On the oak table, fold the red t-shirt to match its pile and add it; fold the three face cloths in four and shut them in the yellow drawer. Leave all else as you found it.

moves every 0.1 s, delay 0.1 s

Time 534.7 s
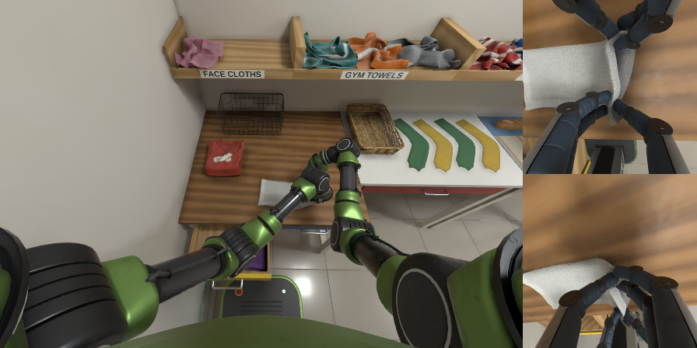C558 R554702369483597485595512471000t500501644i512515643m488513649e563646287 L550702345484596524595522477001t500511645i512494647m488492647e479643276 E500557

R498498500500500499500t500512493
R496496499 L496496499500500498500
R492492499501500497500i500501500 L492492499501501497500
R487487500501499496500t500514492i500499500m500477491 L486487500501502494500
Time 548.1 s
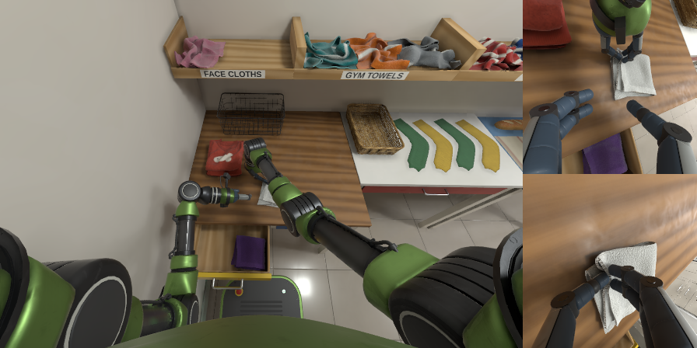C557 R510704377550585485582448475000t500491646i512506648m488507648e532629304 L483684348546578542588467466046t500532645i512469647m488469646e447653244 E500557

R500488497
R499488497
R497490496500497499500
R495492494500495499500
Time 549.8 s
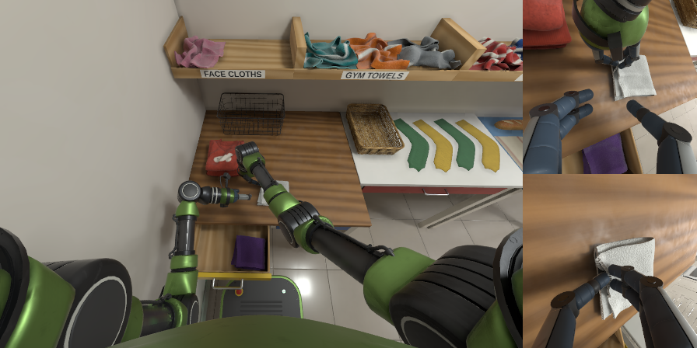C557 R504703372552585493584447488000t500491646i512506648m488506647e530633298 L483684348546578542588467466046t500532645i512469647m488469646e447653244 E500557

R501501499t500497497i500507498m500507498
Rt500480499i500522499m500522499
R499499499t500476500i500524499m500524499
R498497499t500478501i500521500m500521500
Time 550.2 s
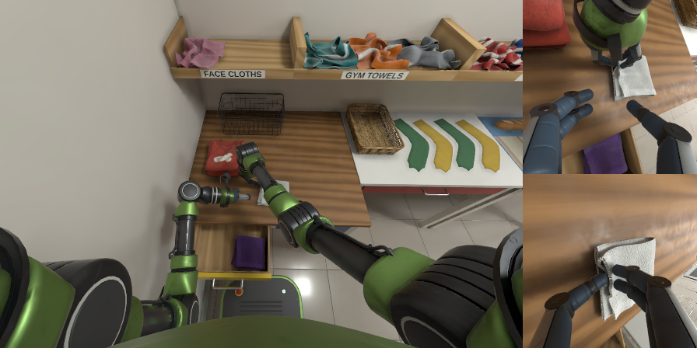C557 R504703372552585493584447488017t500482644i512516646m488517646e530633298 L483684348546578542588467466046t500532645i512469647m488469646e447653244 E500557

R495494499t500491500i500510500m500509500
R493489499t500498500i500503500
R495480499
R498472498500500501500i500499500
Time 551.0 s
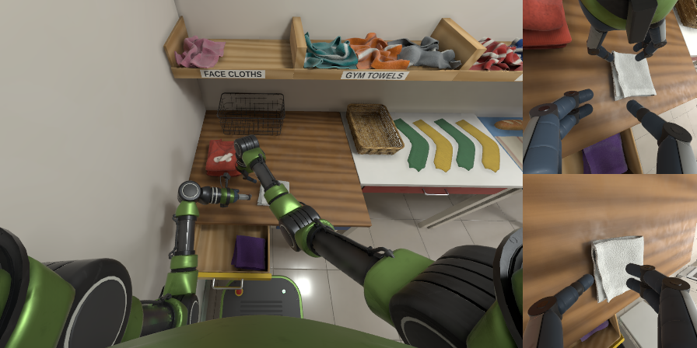C557 R502692371547588495587452489045t500469645i512530646m488530646e531634296 L483684348546578542588467466046t500532645i512469647m488469646e448653244 E500557

R516491493503499518500
R519493493503499519500
R522495493503499520500
R523496493503499520500
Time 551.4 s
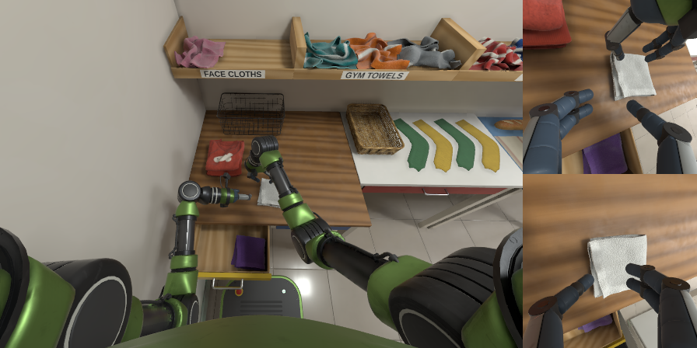C557 R507689369527596499596473488044t500469645i512530646m488530646e540641289 L483684348546578542588467466046t500532645i512469647m488469646e447653244 E500557

R524496492504499520500
R524497492504499519500
R524498493504498519500
R523499493503498519500
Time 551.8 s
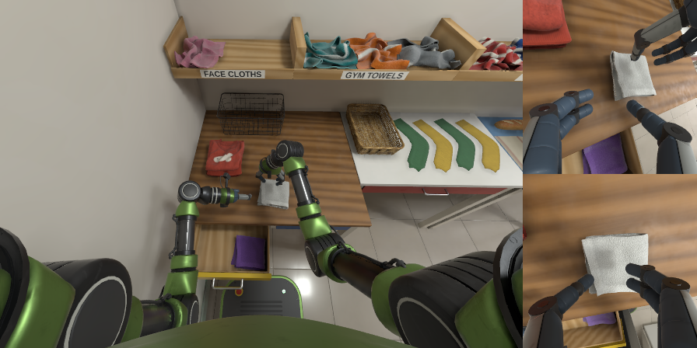C557 R514688367503600504599497489044t500469645i512530646m488530646e549646281 L483684348546578542588467466046t500532645i512469647m488469646e447653244 E500557

R524500493503499520500
R525502493503499520500
R528505493503499520500
R529507493503499519500
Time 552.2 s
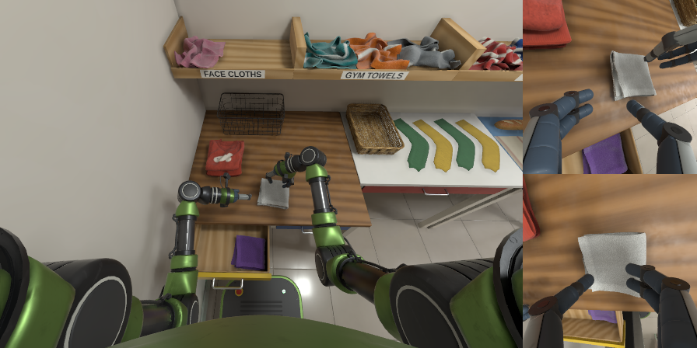C557 R522688365479597508597522491044t500469645i512530646m488530646e555649274 L483684348546578542588467466046t500532645i512469647m488469646e447653244 E500557

R529509493503499519500
R527511493503499519500
R523514494503498520500
R518515496503498519500
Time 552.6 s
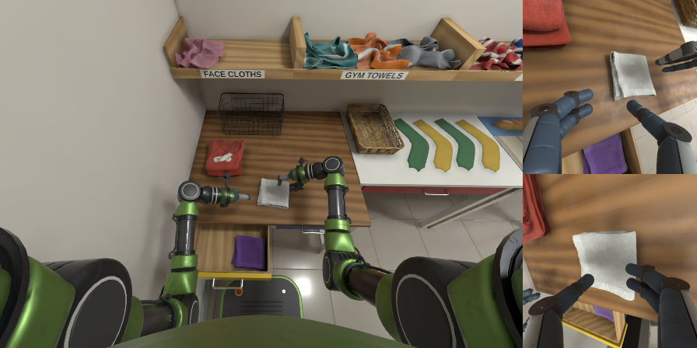C557 R532691363456589511589545494044t500469645i512530646m488530646e560650270 L483684348546578542588467466046t500532645i512469647m488469646e447653244 E500557

R511517497502499515500
R506519498502500511500
R502520498
R500518499
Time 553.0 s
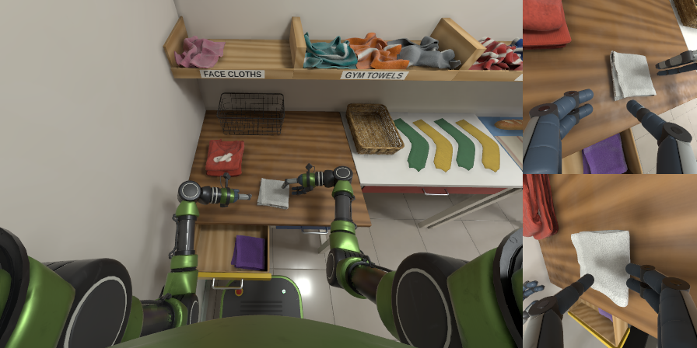C557 R535698362441579513580560497044t500469645i512530646m488530646e563650271 L483684348546578542588467466046t500532645i512469647m488469646e447653244 E500557

R499512499
hold
hold
hold
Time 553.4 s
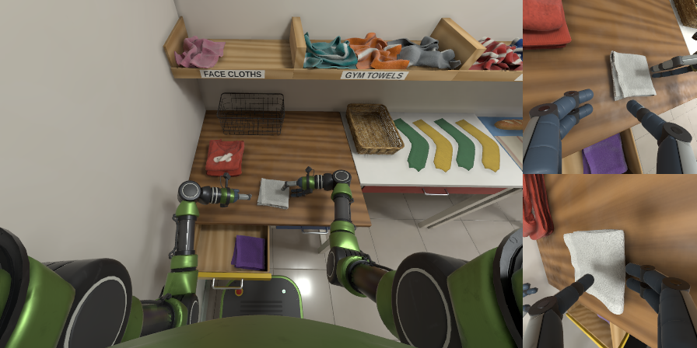C557 R535702362440579513579561497044t500469645i512530646m488530646e563649272 L483684348546578542588467466046t500532645i512469647m488469646e447653244 E500557

R498504499
R496508499500501500500
R495509499
R495507499
R497504499
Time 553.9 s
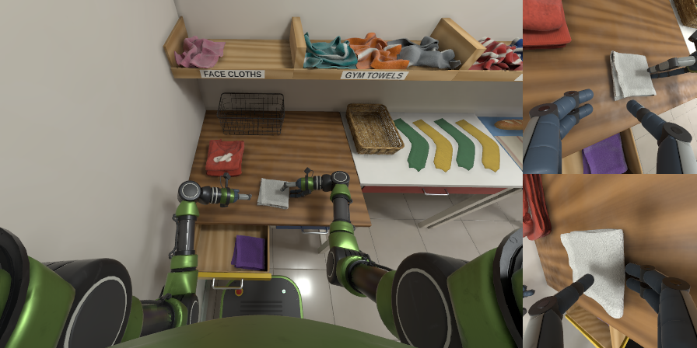C557 R534704362440579513579561496044t500469645i512530646m488530646e563649272 L483684348546578542588467466046t500532645i512469647m488469646e447653244 E500557

hold
hold
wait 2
R499500499t500504500i500496500m500496500
R498501499
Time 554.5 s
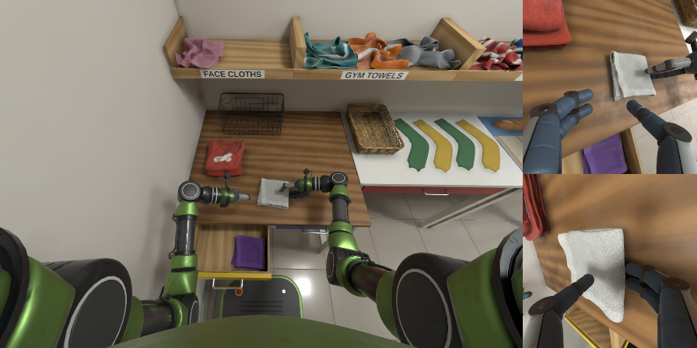C557 R533705362440579513579561496044t500469645i512530646m488530646e563649272 L483684348546578542588467466046t500532645i512469647m488469646e447653244 E500557

R497502499t500504500i500496500m500496500
R497502499t500504500i500496500m500496500
R497502499t500504500i500496500m500496500
R497502499t500504500i500496500m500496500
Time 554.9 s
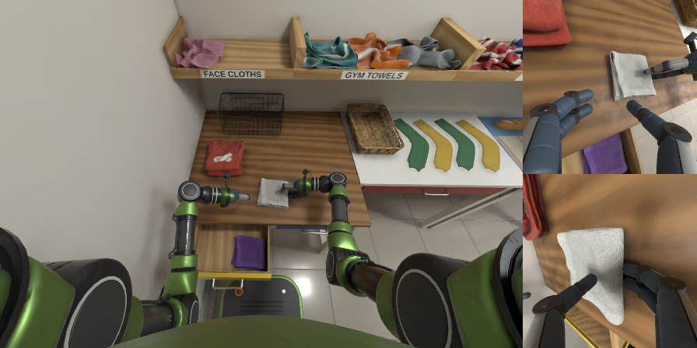C557 R532706362440579513579561496034t500474645i512525646m488525646e563649272 L483684348546578542588467466046t500532645i512469647m488469646e447653244 E500557

R497502499t500504500i500496500m500496500
R497503499t500504501i500496501m500496501
R496503499t500504501i500496501m500497501
R496502499t500504500i500496500m500497501
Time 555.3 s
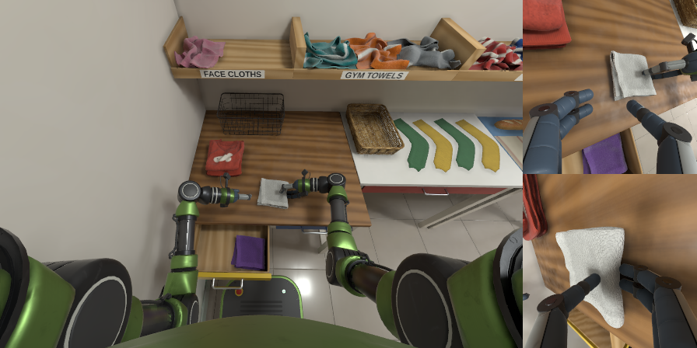C557 R532707362440579513579561496024t500479646i512521647m488519646e562649272 L483684348546578542588467466046t500532645i512469647m488469646e447653244 E500557

R496503499t500506500i500494500m500496501
R497503499t500506500i500494500m500496501
Rt500506500m500496501
R498502499t500507499i500494499m500496500
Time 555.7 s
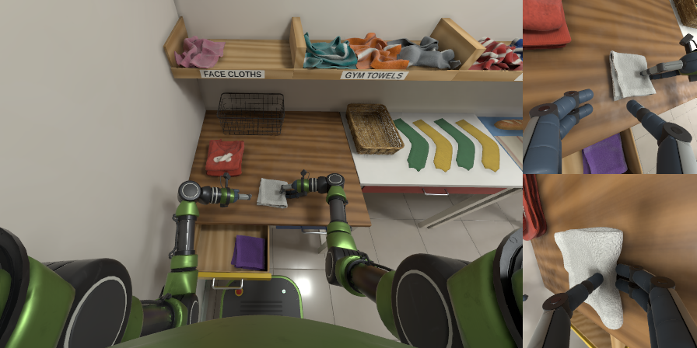C557 R531708362440579513579561496016t500483646i512516647m488514647e562649272 L483684348546578542588467466046t500532645i512469647m488469646e447653244 E500557

Rt500502499i500493499m500495500
Rm500499500
Ri500494500
Ri500494500
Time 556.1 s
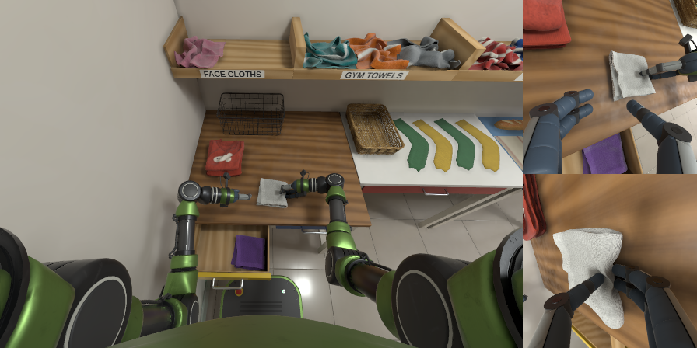C557 R530708362440579513579561496011t500484646i512511647m488511647e562649273 L483684348546578542588467466046t500532645i512469647m488469646e447653244 E500557

Ri500494500
Ri500493499
Ri500492499
Ri500492499
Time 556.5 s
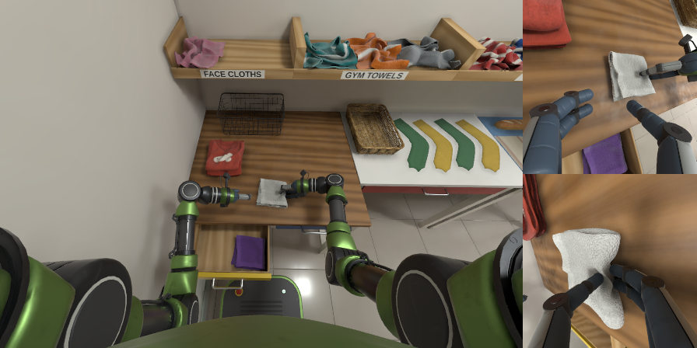C557 R530708362440579513579561496010t500483646i512508648m488511647e562649273 L483684348546578542588467466046t500532645i512469647m488469646e447653244 E500557

Rt500508497i500493497m500495498
Rt500521491i500485491m500486494
Rt500531483i500477485m500478489
Rt500532482i500475485m500478489
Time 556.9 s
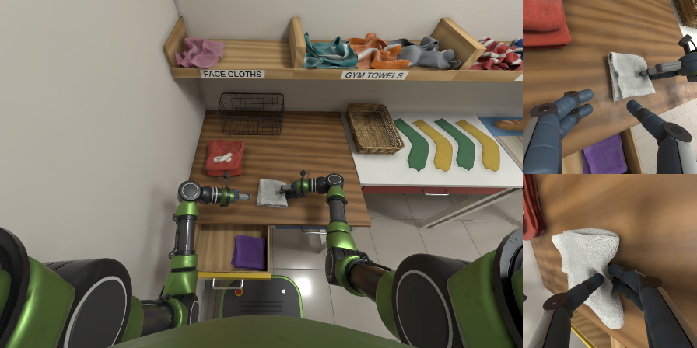C557 R530708362440579513579561496006t500484645i512506647m488508645e562649272 L483684348546578542588467466046t500532645i512469647m488469646e447653244 E500557

hold
R500498499 L499498499t500496500i500504500m500504500
R499496499 L498495500502500501500t500495500i500505500
R497494499 L495490502504500502500m500504500
R495491499500500499500 L492484505508500504500t500497500
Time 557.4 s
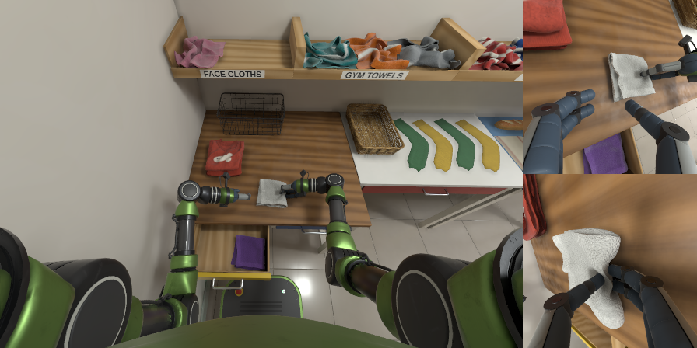C557 R530708362440579513579561496004t500486645i512505647m488507645e562649272 L482683348545578543588468466040t500529645i512472647m488472646e447653244 E500557

R494487499500500498500 L490478507511500506500t500491498i500507499m500507499
R493484500500499498500 L488473509513499507500t500498500i500502500m500501500
R492483500500499498500 L487470511514499507500t500501500i500499500
R491482499500499498500 L487469512515499507500t500504501
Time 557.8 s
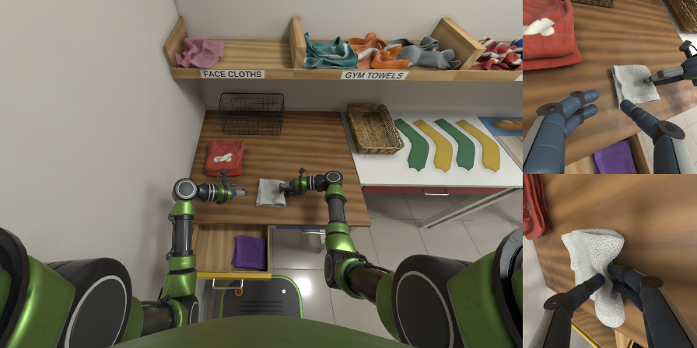C557 R528703362442580513581559496004t500486645i512505647m488507645e561650271 L479675351540575553590479463030t500524645i512477646m488476646e447653243 E500557

R490481499500500498500 L488468513516499508500i500498500
R490480499500500498500 L489469514515500509500
R490480499t500529483 L491469514514501510500
R491479499500499499500 L492469516513501511500
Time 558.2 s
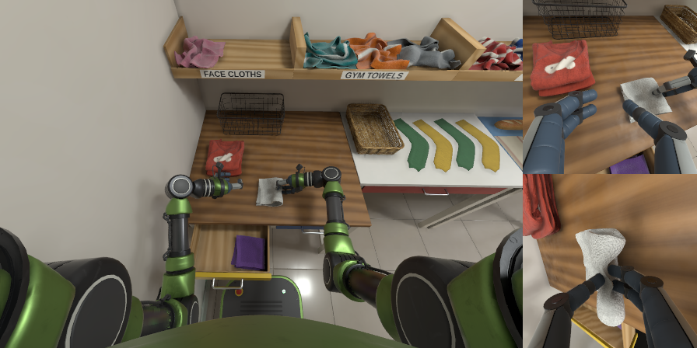C557 R525697362444582513582557496004t500486645i512505647m488507645e560650269 L474665357532567567592495461036t500527645i512474646m488474646e447653243 E500557

R491478499499499499500 L493468517513501512500
R490476499 L493468518513501512500
R490476499500499499500 L494469518513502512500
R490476498500499499500 L494469519512502512500
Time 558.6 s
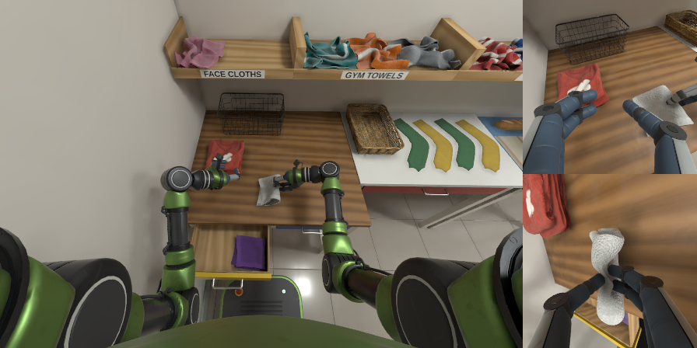C557 R521689362445583511583556496004t500486644i512505647m488507645e559650269 L471653363524560576591514460036t500527645i512474646m488474646e447653248 E500557

R489477498 L494469519512502512500
R489478498500500499500 L494469520512501512500
R489480498500500498500 L494470520512501512500
R489483497 L494471521512501512500
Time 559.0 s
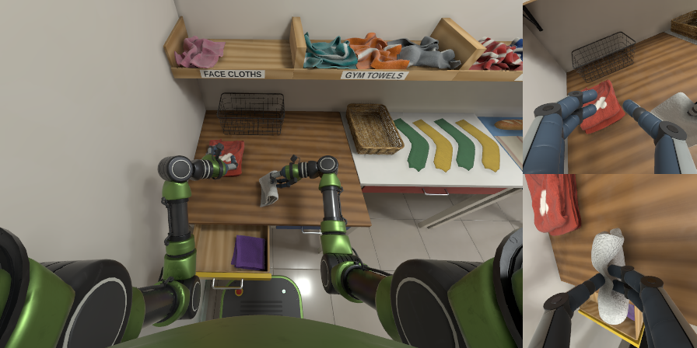C557 R518681362446584511584554497004t500486644i512506647m488507645e558650269 L469643371518551584586533462036t500527645i512474646m488474646e447653255 E500557

R488485496500499499500 L494471521512502512500
R488489495 L494471522511502513500
R488491493501498500500 L493471522510502515500
R487493488 L493470524509502516500
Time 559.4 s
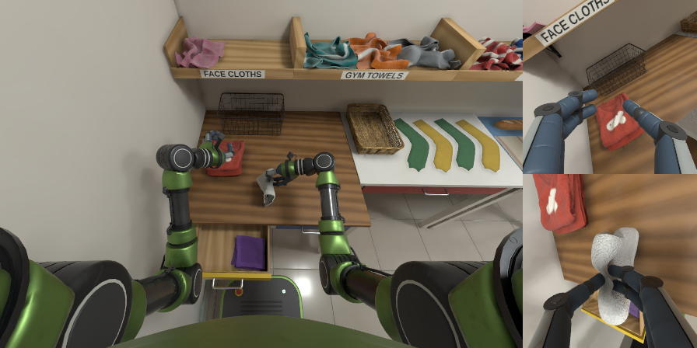C557 R514677360448585511585553497004t500486644i512506647m488507645e558650268 L467632379513541590579551465036t500527645i512474646m488474646e447651264 E500557

R487493484501498500500 L492469525508502516500
R486494479501498500500 L492469526507502516500
R486494476501498500500 L492470526507502516500
R485495473501498500500 L492472525508502516500
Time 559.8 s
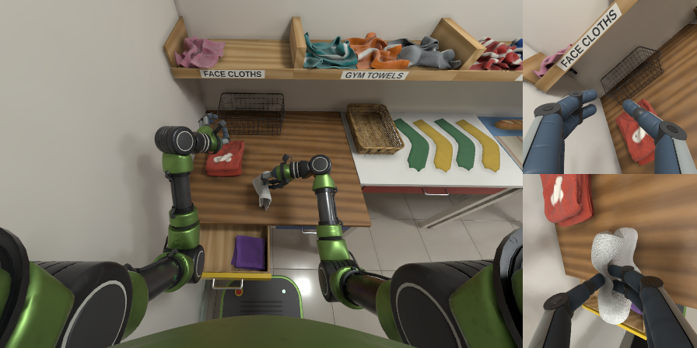C557 R509675355448585510585552500004t500486644i512506647m488507645e557651265 L464622388508534594566568469036t500527645i512474646m488474646e447649275 E500557

R484495472501498500500 L492473524508502516500
R484496471501498500500 L493476523507502516500
R483498471500498500500 L493478521507501516500
R483499472500498500500 L494481519506501514500
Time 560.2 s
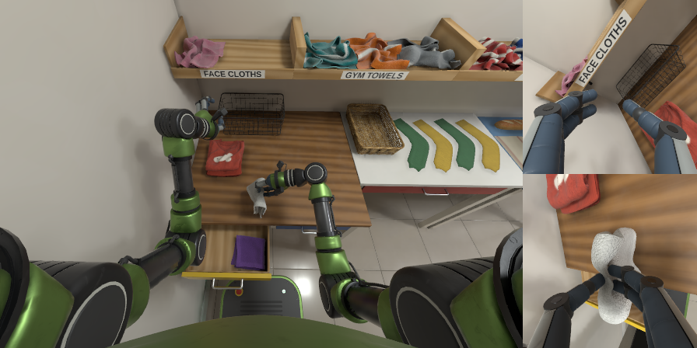C557 R503673345448585510585552502004t500486644i512506647m488507645e556652257 L461612397505527596551582475036t500527645i512474646m488474646e448645286 E500557

R481500472 L494483517504502512500
R480501472 L494485515502502510500
R479503471 L494486513502502509500
R478505469 L494487512501502509500
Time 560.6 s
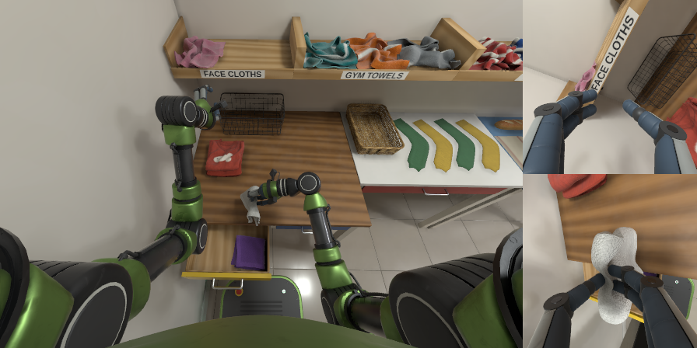C557 R496674336448585509585552503004t500486644i512506647m488507645e557653249 L459607404503523597537590478036t500527645i512474646m488474646e449641293 E500557

R478506468 L495488512501502509500
R476507468 L495488511501501509500
R476507469 L496489511501501509500
R475508470 L496490510501502509500
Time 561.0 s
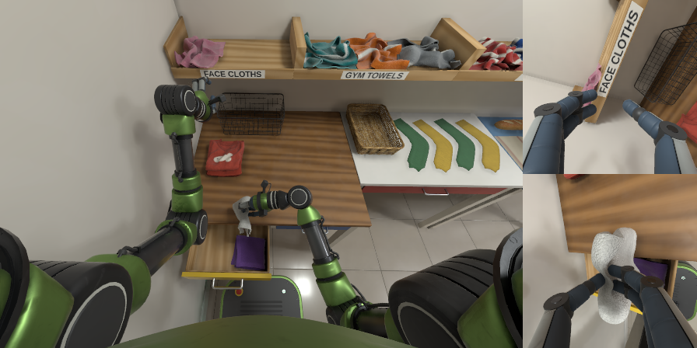C557 R488676325448585509586552503004t500486644i512506647m488507645e560653241 L457603408503521598527594479036t500527645i512474646m488474646e449638299 E500557

R475508471 L496491511501502509500
R474509473 L496492510501502509500
R473509474 L496493511501501508500
R473509476 L496493511501501507500
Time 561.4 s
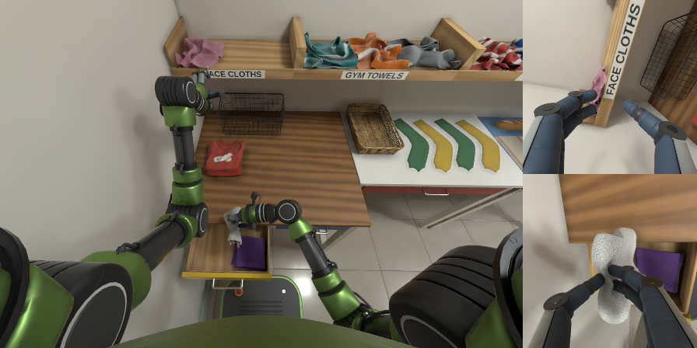C557 R479679315448585509585552503004t500486644i512506647m488507645e564652236 L456600413503521598516596479036t500527645i512474646m488474646e449635303 E500557

R472510478 L496493511500501506500
R471511480 L496494511499501506500
R470511481 L497494511499501505500
R470512482 L497496511499501505500
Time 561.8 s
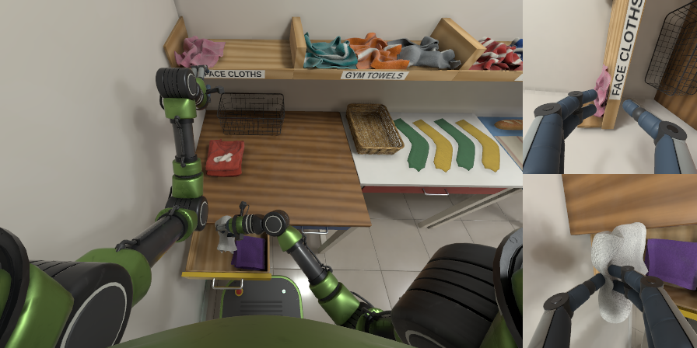C557 R469683308448585509585552503004t500486644i512506647m488507645e566652236 L454598417503521598508597479036t500527645i512474646m488474646e449632307 E500557

R469512483 L497495511499501505500
R470512485 L497496510499501504500
R472511487 L498496508499501504500
R478509490 L498498506
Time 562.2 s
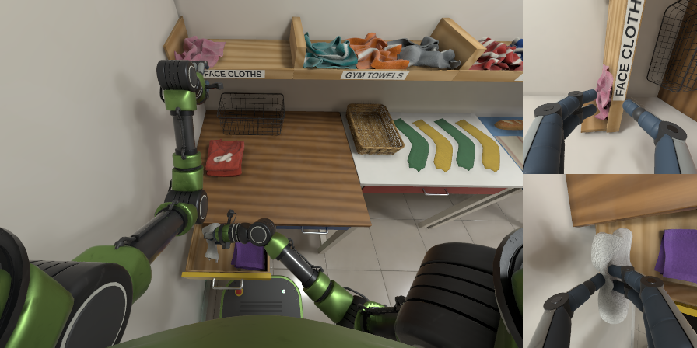C557 R458687303448585509585552503004t500486644i512506647m488507645e566652239 L453597421503523597502597477036t500527645i512474646m488474646e449629310 E500557

R484507493 L499498504500500502500
R490504496 L500498502500500501500
L501498500500500501500
R499500498 L501499499
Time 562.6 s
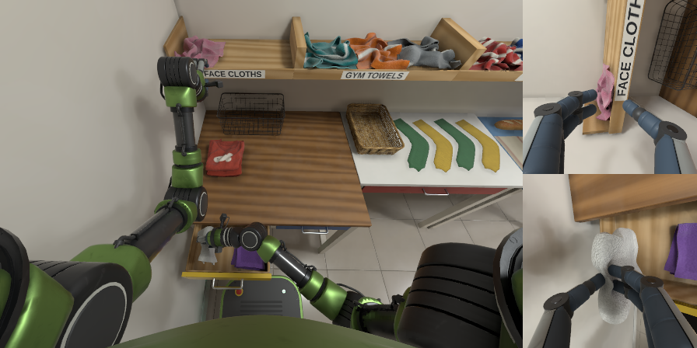C557 R452690301448585509585552503004t500486644i512506647m488507645e564652242 L453596423503523597500597477036t500527645i512474646m488474646e449627312 E500557

hold
hold
L500499499
hold
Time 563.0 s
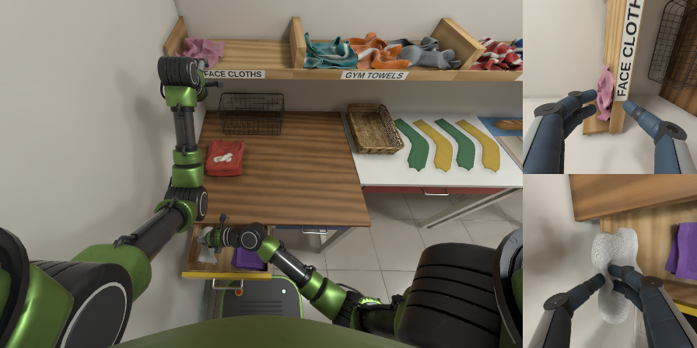C557 R452690300448585509585552503004t500486644i512506647m488507645e564652242 L453596423503523597499597477036t500527645i512474646m488474646e449627312 E500557

hold
hold
hold
hold
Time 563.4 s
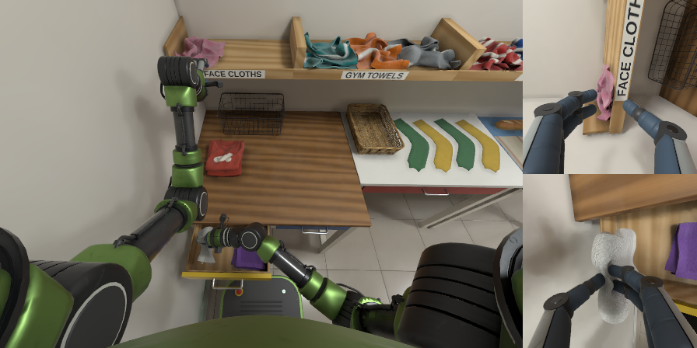C557 R452690300448585509585552503004t500486644i512506647m488507645e564652242 L453596423503523597500597477036t500527645i512474646m488474646e449627312 E500557

hold
hold
hold
hold
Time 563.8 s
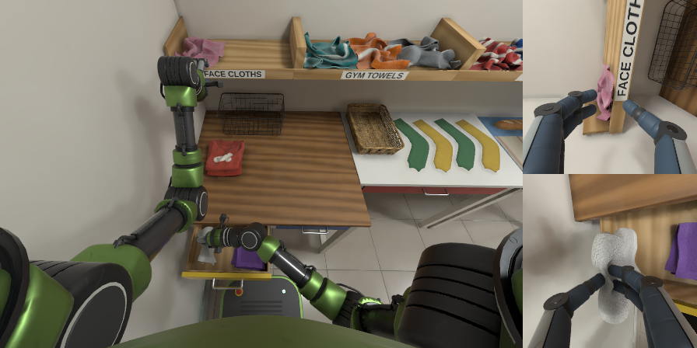C557 R452690300448585509585552503004t500486644i512506647m488507645e564652242 L453596423503523597500597477036t500527645i512474646m488474646e449627312 E500557

hold
hold
hold
hold
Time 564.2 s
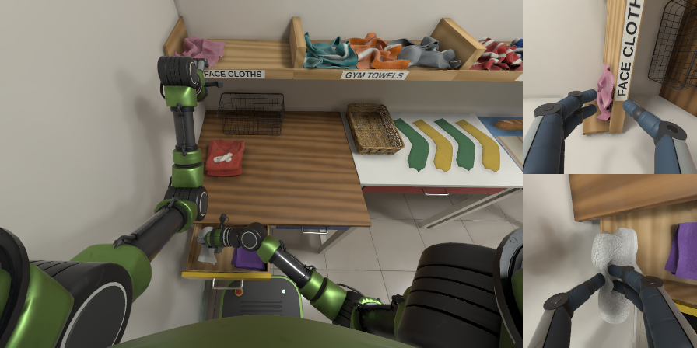C557 R452690300448585509585552503004t500486644i512506647m488508645e564652242 L453596423503523597500597477036t500527645i512474646m488474646e449627312 E500557

hold
hold
hold
hold
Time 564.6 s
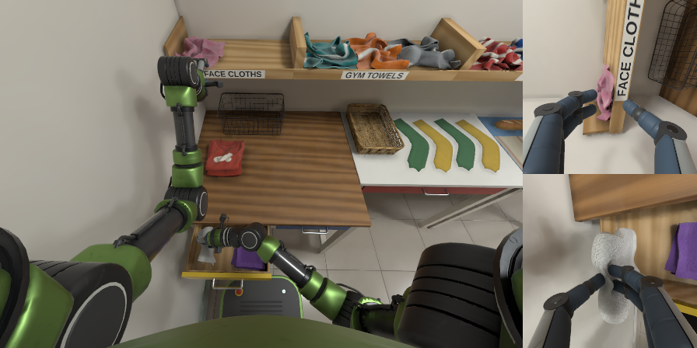C557 R452690300448585509585552503004t500486644i512506647m488508645e564652242 L453596423503523597500597477036t500527645i512474646m488474646e449627312 E500557

hold
hold
hold
hold
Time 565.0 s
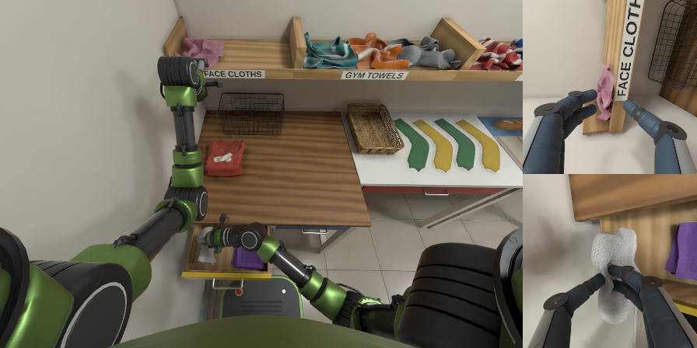C557 R452690300448585509585552503004t500486644i512506647m488508645e564652242 L453596423503523597500597477036t500527645i512474646m488474646e449627312 E500557

R501503500
R500507500501500501500
R500513500501500502500
R498517500501499503500
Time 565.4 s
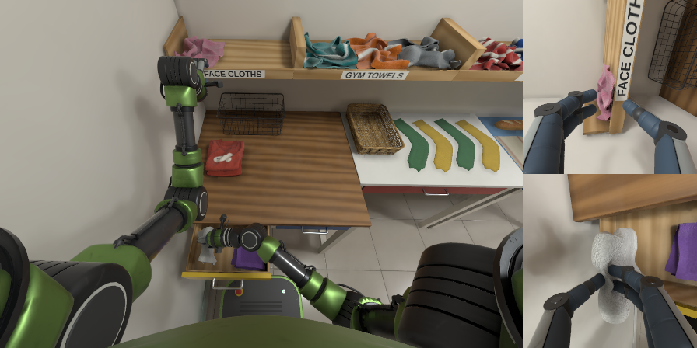C557 R452692301447585510585553503004t500486644i512506647m488508645e564652242 L453596423503523597500597477036t500527645i512474646m488474646e449627312 E500557

R497520500500499504500
R495520500500499504500
R492520500500500505500
R488519500500500505500
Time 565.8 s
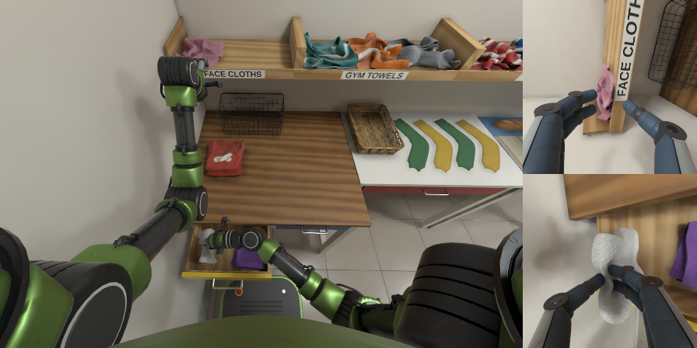C557 R451699301444582509583556504004t500486644i512506647m488507645e563652242 L453596423502523597500597477036t500527645i512474646m488474646e449627312 E500557

R484517500500500505500
R481514500501499504500
R479512499501499504500
R478509499
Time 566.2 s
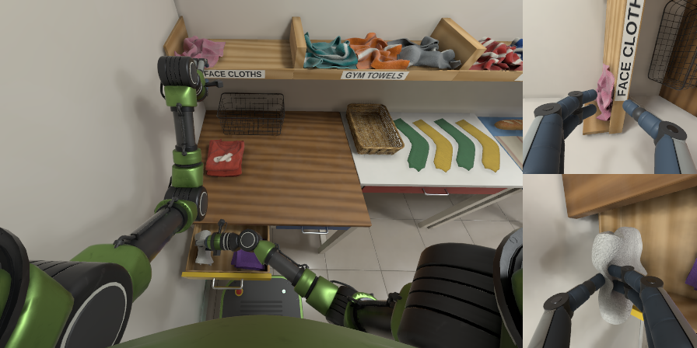C557 R445705301439579509579561504004t500486644i512506647m488507645e560653245 L453596423502523597500597477036t500527645i512474646m488474646e449627312 E500557

R479507499500500503500
R480504500500500503500
R484503500
R487501499
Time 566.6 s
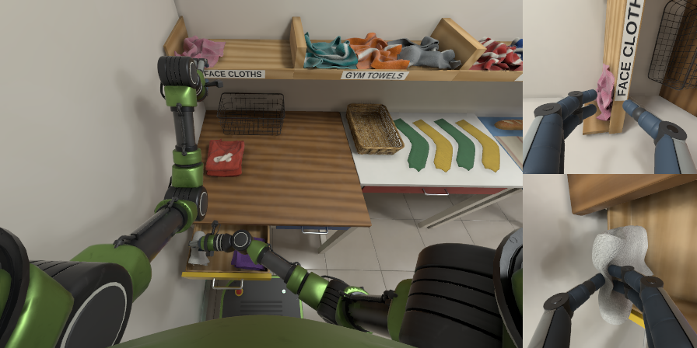C557 R437707301437577509577563505004t500486644i512506647m488507645e555653249 L453596423502523597500597477036t500527645i512474646m488474646e450627312 E500557

hold
R497499499
R500499500500500501500
hold
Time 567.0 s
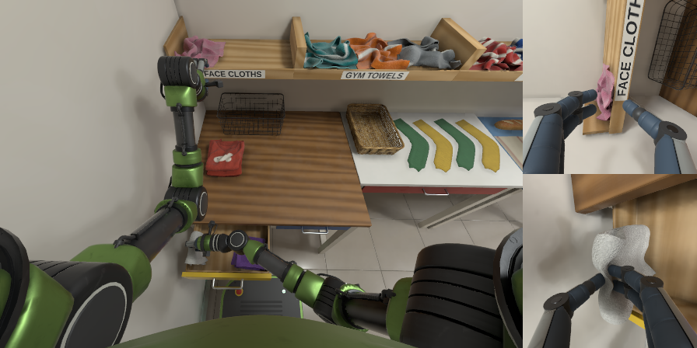C557 R434708301436577509577564505004t500486644i512506647m488507645e553653250 L453596423503523597500597477036t500527645i512474646m488474646e450627312 E500557

hold
hold
R502501499500500499500
R504504499500500498500
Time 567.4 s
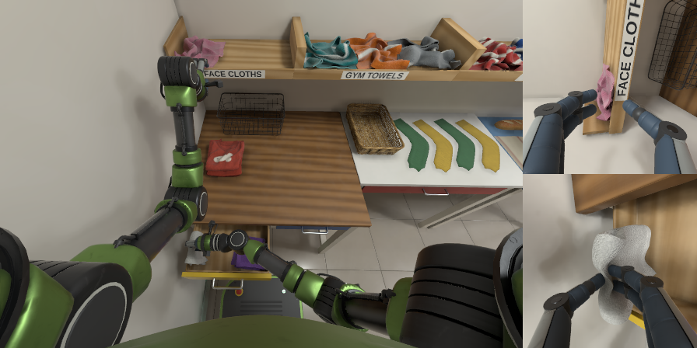C557 R434708301436576509577564504004t500486644i512506647m488507645e553653250 L453596423503523597500597477036t500527645i512474646m488474646e450627312 E500557

R508506499500500497500
R511507499501500497500
R515506498501500497500
R517505498
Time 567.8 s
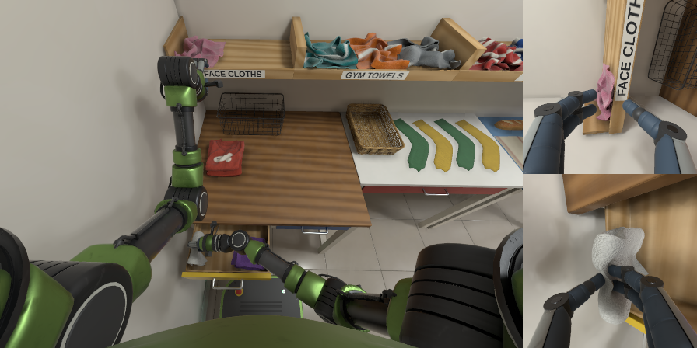C557 R437710301439578509579561504004t500486644i512506647m488507645e553653250 L453596423503523597500597477036t500527645i512474646m488474646e450627312 E500557

R519505499500500499500
R519505499500500499500
R518506499
R517507499
